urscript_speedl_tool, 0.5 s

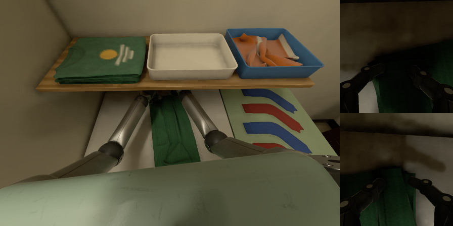R 43 699 590, -5 88 46, 99 -3 16, 34, tips 0 -27 145, 23 102 130, 0 25 146, -23 103 129. L -118 703 549, 0 89 46, 100 3 -7, 34, tips 0 27 145, 23 -103 129, 0 -25 146, -23 -102 129. Base. Head -6 59. Camera 1486, 0 86 52, 100 0 0

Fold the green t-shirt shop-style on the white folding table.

speedl(in_tool([-0.007, 0.000, 0.012, -0.01, 0.00, 0.05]), a=5) # right
rq_move(186) # right
set_thumb([0.000, 0.000, 0.000]) # right
set_index([0.000, 0.000, 0.000]) # right
set_middle([0.000, 0.000, 0.000]) # right
set_ring([0.000, 0.000, 0.000]) # right
speedl(in_tool([-0.007, 0.001, 0.010, 0.02, 0.00, -0.06]), a=5) # left
rq_move(186) # left
set_thumb([0.000, 0.000, 0.000]) # left
set_index([0.000, 0.000, 0.000]) # left
set_middle([0.000, 0.000, 0.000]) # left
set_ring([0.000, 0.000, 0.000]) # left
set_base([0.000, 0.000, 0.000])
set_head([0.00, 0.00])
